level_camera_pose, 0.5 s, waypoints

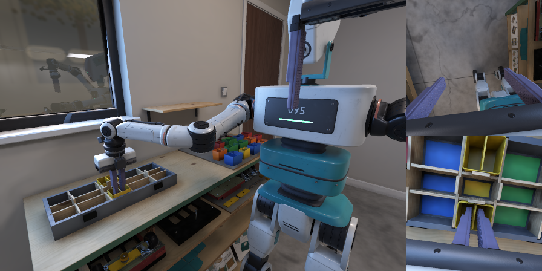R -330 391 641, -10 99 9, 70 0 71, 13. L 202 30 275, 0 100 0, -72 0 70, 128. Base. Camera 443, 0 26 97, 100 2 0
R417598410490599509570500571013 L551508319500600500428500570128 B500500500

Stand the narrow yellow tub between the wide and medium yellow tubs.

R420586412490599510570500571013
